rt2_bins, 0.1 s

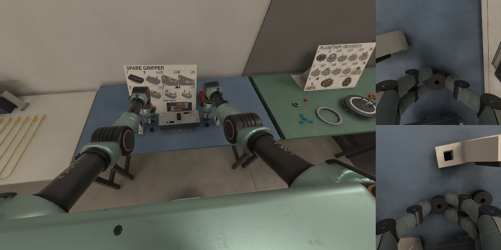R 640 -177 819, 0 0 -100, -99 13 0, 18, tips 0 -19 145, 12 17 146, -12 16 146. L 637 171 819, 0 0 -100, 95 -32 0, 18, tips 0 18 145, 12 -16 146, -12 -17 146. Base. Camera 125 -7 1530, 54 -5 -84, -10 -100 0

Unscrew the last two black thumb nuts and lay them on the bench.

0 128 128 128 128 128 128 210 128 126 128 128 129 128 128 129 128 128 128 128 128 128 128 211 128 130 128 128 126 128 128 126 128 128 128 128
